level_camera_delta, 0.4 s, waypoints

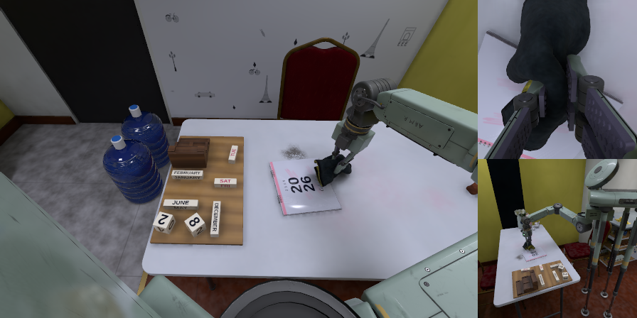R 307 531 444, 0 100 0, 59 0 -81, 14. Base. Head 33 49. Camera 1326, 0 75 66, 100 0 0

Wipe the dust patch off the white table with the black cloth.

R461506586500551500494 B500500500 E501500
